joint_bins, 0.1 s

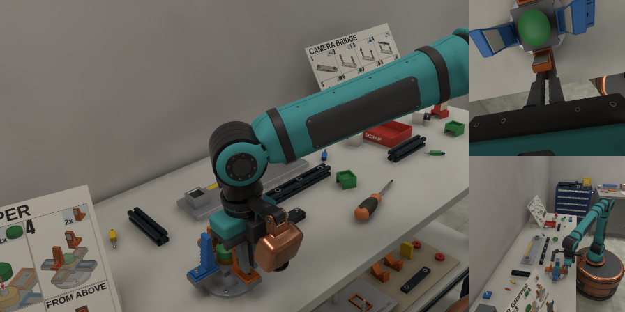R joints -63 11 94 0 75 -119, 380 623 87, 0 0 -100, 3 -100 0, 8. Camera -116 944 620, 75 -47 -47, -57 -81 -9

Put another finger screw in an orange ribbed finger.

128 128 128 128 128 128 0
